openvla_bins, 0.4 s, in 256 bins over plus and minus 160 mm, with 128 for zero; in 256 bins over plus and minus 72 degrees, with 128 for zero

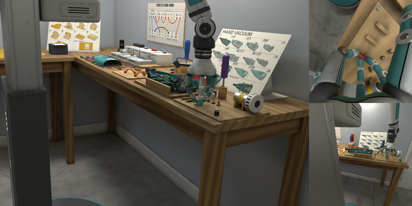R 165 -16 1172, -4 96 27, 98 -1 19, 17, tips 0 -18 146, 112 -37 129, 12 17 147, -6 9 146, -111 -36 130. Base. Camera 1179, 4 -96 -27

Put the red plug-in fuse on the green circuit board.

128 128 128 128 128 128 20 128 130 128 128 128 128 127 127 128 128 128 128 128 128 128 128 128 128
